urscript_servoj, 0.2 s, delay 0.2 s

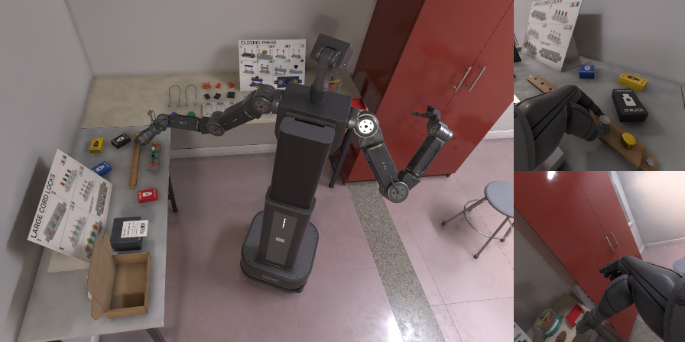R joints -29 34 72 128 90 -64 54, 346 -459 367, 66 68 -32, 71 -70 1, 81, tips 13 -10 103, 18 89 104, 3 90 105, -11 90 102, -24 88 86. L joints 2 40 94 42 -49 -43 116, -5 860 32, 12 68 -72, 99 -16 0, 4, tips 13 -27 105, 13 -50 106, 5 -37 58, -8 -34 52, -18 -33 47. Torso joints 795. Base. Camera -1031 -50 1309, 63 15 -77, 30 -95 6
servoj([-0.5123, 0.5959, 1.2498, 2.2276, 1.5790, -1.1154, 0.9512]) # right
rq_move(0) # right
set_thumb([0.013, -0.010, 0.103]) # right
set_index([0.018, 0.089, 0.104]) # right
set_middle([0.003, 0.090, 0.105]) # right
set_ring([-0.011, 0.090, 0.102]) # right
set_little([-0.024, 0.088, 0.086]) # right
servoj([0.0394, 0.6992, 1.6335, 0.7410, -0.8564, -0.7490, 2.0329]) # left
rq_move(242) # left
set_thumb([0.013, -0.027, 0.105]) # left
set_index([0.013, -0.050, 0.106]) # left
set_middle([0.005, -0.037, 0.058]) # left
set_ring([-0.008, -0.034, 0.052]) # left
set_little([-0.018, -0.033, 0.047]) # left
set_torso([0.795])
set_base([0.000, 0.000, 0.0000])

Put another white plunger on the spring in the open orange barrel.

servoj([-0.5123, 0.5956, 1.2502, 2.2271, 1.5798, -1.1157, 0.9503]) # right
servoj([-0.0038, 0.4925, 1.7181, 1.2099, -0.5766, -0.9349, 1.5994]) # left
rq_move(255) # left
set_thumb([0.014, -0.033, 0.103]) # left
set_index([0.014, -0.045, 0.104]) # left
set_middle([0.005, -0.037, 0.057]) # left
set_ring([-0.008, -0.035, 0.051]) # left
set_little([-0.018, -0.034, 0.046]) # left
